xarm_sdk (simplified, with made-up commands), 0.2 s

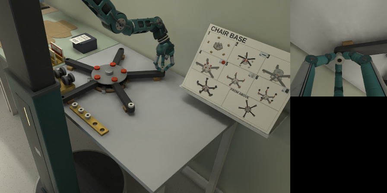R 553 -78 853, 0 4 -100, -28 96 4, 19, tips 0 -17 151, 17 10 151, -15 9 151. Base. Camera -430 -895 1640, 57 55 -61, 71 -70 4
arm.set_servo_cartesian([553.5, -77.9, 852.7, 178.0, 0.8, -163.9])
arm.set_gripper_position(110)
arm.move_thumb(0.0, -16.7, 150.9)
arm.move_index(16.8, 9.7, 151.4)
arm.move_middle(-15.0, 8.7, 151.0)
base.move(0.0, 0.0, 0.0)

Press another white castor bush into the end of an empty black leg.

arm.set_servo_cartesian([552.2, -76.8, 851.1, 177.9, 0.6, -164.0])
arm.set_gripper_position(33)
arm.move_thumb(0.0, -15.3, 149.9)
arm.move_index(14.3, 7.7, 149.9)
arm.move_middle(-12.5, 7.7, 150.0)
base.move(-0.1, 0.0, 0.0)
